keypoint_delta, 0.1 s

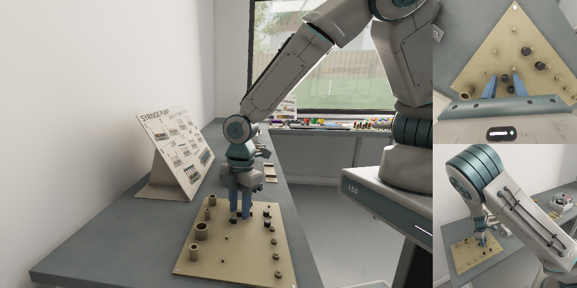R 59 316 484, 1 100 0, 62 -1 -79, 34. Camera 338, 0 26 96, 100 1 0

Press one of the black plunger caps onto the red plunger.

R500500500521500473479500527
